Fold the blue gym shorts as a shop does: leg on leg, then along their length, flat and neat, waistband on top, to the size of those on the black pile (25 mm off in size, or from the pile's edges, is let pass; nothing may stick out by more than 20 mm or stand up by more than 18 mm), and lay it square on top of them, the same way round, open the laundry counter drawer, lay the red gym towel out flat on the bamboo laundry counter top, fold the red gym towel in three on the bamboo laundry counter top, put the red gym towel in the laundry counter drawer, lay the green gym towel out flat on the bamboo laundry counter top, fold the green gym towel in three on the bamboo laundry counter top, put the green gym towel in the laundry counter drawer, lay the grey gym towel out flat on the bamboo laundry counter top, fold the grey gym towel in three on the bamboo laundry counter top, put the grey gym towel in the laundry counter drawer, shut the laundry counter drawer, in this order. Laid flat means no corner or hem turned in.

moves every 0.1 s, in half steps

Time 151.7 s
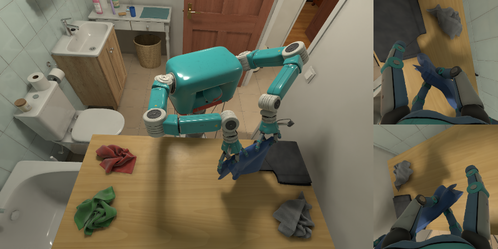C555 R560687332524587456459550576002t500502619i575500622m500518619r423500622e474650358 L605687357524587456544450425002t500508621i576500622m500493617r424500622e631621439

hold
hold
R499496501
hold
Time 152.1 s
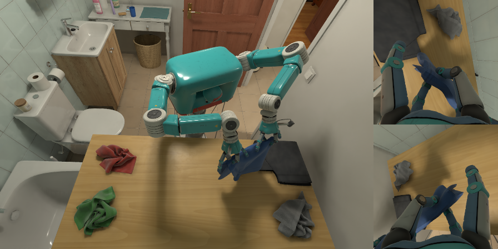C555 R560687332524587456459550576002t500502619i575500622m500518619r423500622e475650358 L605687357524587456544450425002t500508621i576500622m500493617r424500622e631621439

hold
hold
L500496503
hold
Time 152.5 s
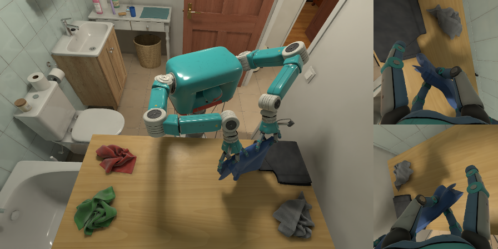C555 R560687332524587456459550576002t500502619i575500622m500518619r423500622e475650358 L605687357524587456544450425002t500508621i576500622m500493617r424500622e632621439

hold
hold
hold
L499496501
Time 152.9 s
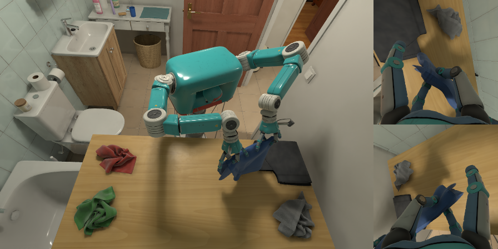C555 R560687332524587456459550576002t500502619i575500622m500518619r423500622e475650358 L605687357524587456544450425002t500508621i576500622m500493617r424500622e632621439

hold
hold
hold
hold
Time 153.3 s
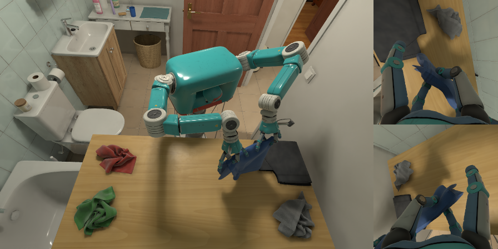C555 R560687332524587456459550576002t500502619i575500622m500518619r423500622e475650358 L605687357524587456544450425002t500508621i576500622m500493617r424500622e631621439

hold
hold
hold
hold
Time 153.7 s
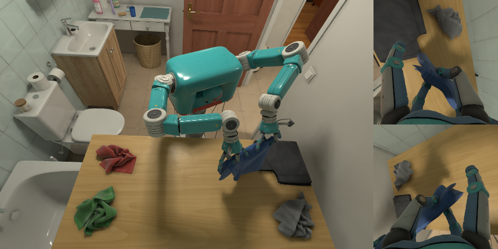C555 R560687332524587456459550576002t500502619i575500622m500518619r423500622e475650358 L605687357524587456544450425002t500508621i576500622m500493617r424500622e631621439

hold
hold
hold
R507494501500500497500 L511494500499502499500
